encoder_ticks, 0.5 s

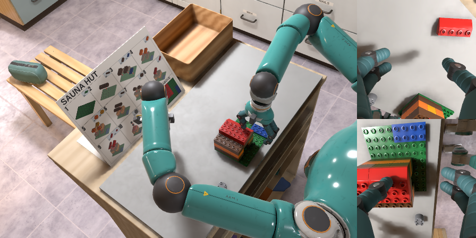R joints 130 47 -74 118 107 -89 -81, 365 -5 968, 6 0 -100, -100 -3 -6, 70, tips 0 -44 145, 12 43 146, -12 43 146. L joints 124 59 -84 77 -75 93 -9, 592 180 960, 0 1 -100, 58 -82 -1, 75, tips 0 47 146, 12 -46 146, -12 -45 146. Torso joints 384. Base. Camera 46 583 1951, 45 -40 -80, -77 -63 -13
3532,2579,1207,3396,3269,1036,1132,70,0,-44,145,12,43,146,-12,43,146,3462,2714,1095,2929,1193,3104,1946,75,0,47,146,12,-46,146,-12,-45,146,384,0,0,2048

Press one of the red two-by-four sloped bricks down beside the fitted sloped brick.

3526,2575,1214,3367,3302,1021,1102,72,0,-46,147,12,44,146,-12,44,146,3464,2714,1096,2928,1193,3105,1946,76,0,47,146,12,-46,146,-12,-46,146,383,0,0,2048
